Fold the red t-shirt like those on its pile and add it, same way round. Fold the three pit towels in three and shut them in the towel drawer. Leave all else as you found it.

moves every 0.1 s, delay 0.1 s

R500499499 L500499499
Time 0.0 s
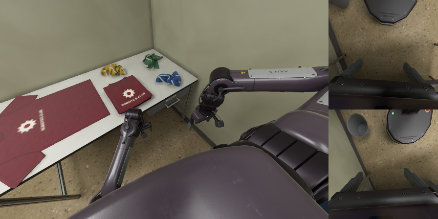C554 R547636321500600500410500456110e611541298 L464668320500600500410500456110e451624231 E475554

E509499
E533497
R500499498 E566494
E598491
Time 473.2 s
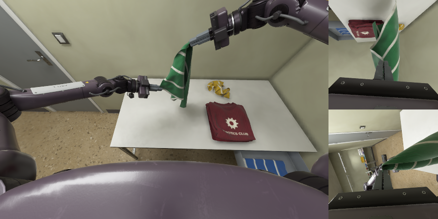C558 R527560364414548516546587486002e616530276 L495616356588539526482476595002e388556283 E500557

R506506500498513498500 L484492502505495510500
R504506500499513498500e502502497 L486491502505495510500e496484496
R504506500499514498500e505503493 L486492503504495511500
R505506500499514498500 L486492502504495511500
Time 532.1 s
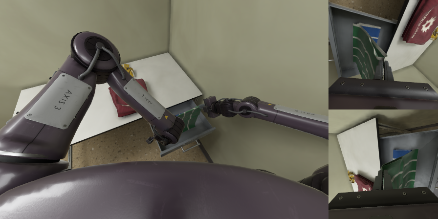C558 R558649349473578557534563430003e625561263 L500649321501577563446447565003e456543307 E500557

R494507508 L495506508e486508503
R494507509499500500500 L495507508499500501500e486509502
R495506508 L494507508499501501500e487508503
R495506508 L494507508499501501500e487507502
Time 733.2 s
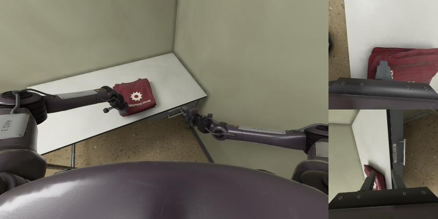C558 R533660347466557575520582446044e618580268 L424680358486594531462466586000e397569289 E500557

L502500493
hold
hold
L500500498
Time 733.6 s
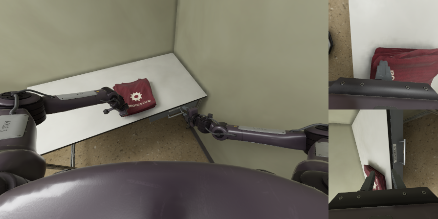C558 R533660347466557575520582446044e618580268 L425680356486594531462466586000e396569288 E500557

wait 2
L500500499
hold
L500499499
L500491499
L500481498501500500510
L501476496502500500507
L501477493503501501510e491487495
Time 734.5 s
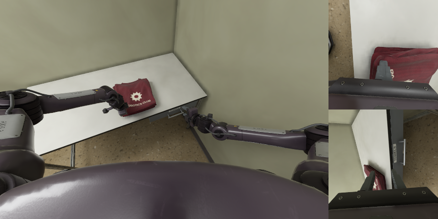C558 R533660347466557574520582446044e618580268 L425677356486594531462466586000e394567287 E500557

L501478492505501503500
L501478491506501503507
L501478490505502503500
L501478490505502503504
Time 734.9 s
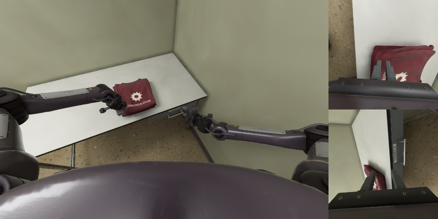C558 R533660347466557575520582446044e618580268 L425666352483591539465458583016e388561282 E500557

L503480488506503503500
L504482486506505502504
L504483484506507501500
L505483484507507501504
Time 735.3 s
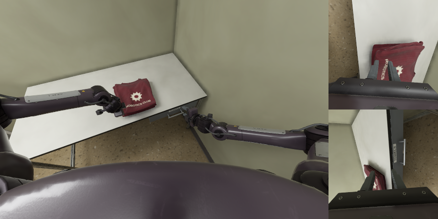C558 R533661347466557575520582446044e618580268 L427657347483586548472449581024e382558275 E500557

L505484484507507501500
L505484484507507501504
L505483484507507501500
L505484484506507501504
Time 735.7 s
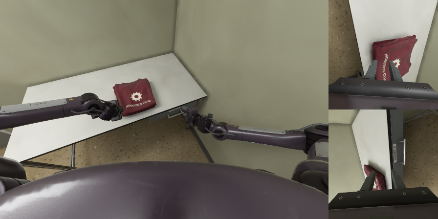C558 R533660347466557575520582446044e618580269 L429650340487580558481440578032e376556265 E500557

L505484484506508501500
L505484484507508501504
L505483484507507500500
L505483483507507500504
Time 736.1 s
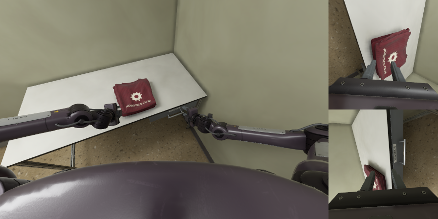C558 R533660347466557575520582446044e618580269 L431643334493574567491433574040e372555252 E500557

L506484483507507501500
L505484484507507501500
L503489490
L501496496502502500500
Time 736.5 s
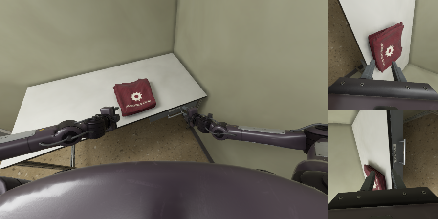C558 R533660347466557575520582446044e618580269 L433636327499568574498426568044e370555240 E500557

L501499500
L500500500500500500500
hold
hold
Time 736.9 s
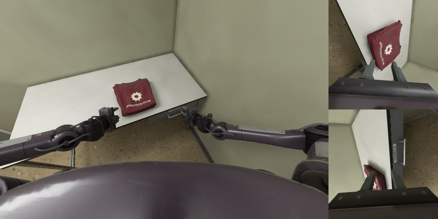C558 R533661347466558574520582446044e618580269 L433636327500567574499426567044e370555239 E500557

L501499498
hold
hold
hold
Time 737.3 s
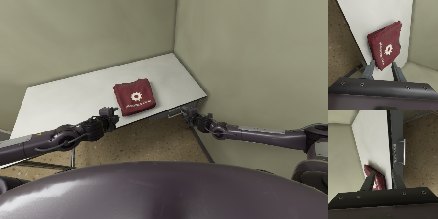C558 R533660347466557575520582446044e618580269 L433636327500567574499426567044e370555240 E500557

hold
hold
hold
hold
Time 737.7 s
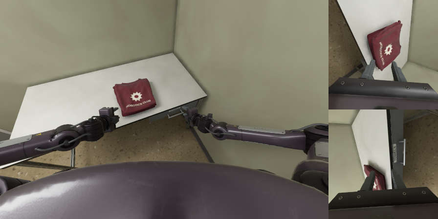C558 R533661347466557575520582446044e618580269 L433636327500567574499426567044e370555239 E500557

hold
hold
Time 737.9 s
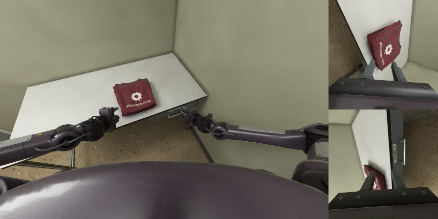C558 R533661347466557575520582446044e618580269 L433636327500567574499426567044e370555239 E500557

hold
hold
hold
hold
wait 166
done
